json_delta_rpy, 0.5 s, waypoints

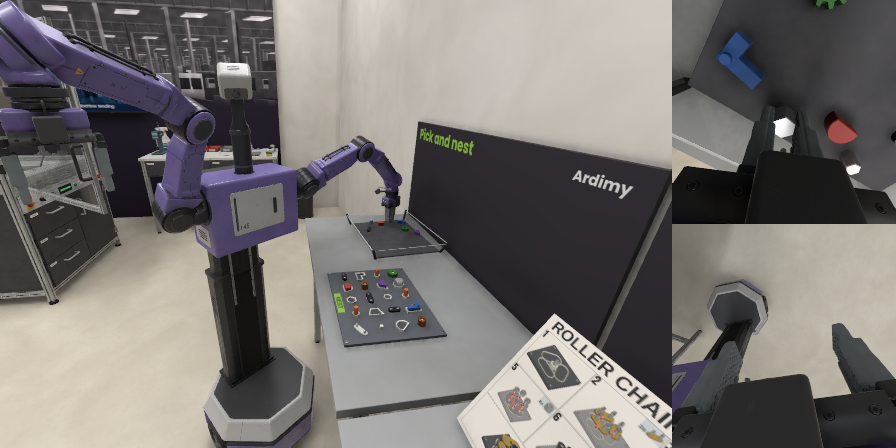R 350 -471 1369, 0 0 -100, 0 -100 0, 94. L 128 779 914, 0 0 -100, -11 -99 0, 21. Base. Camera 996 -501 1515, -65 65 -39, 70 71 1

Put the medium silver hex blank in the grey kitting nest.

{"right": {"position": {"x": -0.1, "y": -0.3, "z": 0.0}}, "left": {"position": {"x": 54.1, "y": -69.8, "z": 56.2}, "rotation": {"roll": 0.1, "pitch": 0.0, "yaw": -1.6}, "grip": 0.00}, "base": {"forward": 0.0, "left": -0.1, "turn_left": 0.0}}
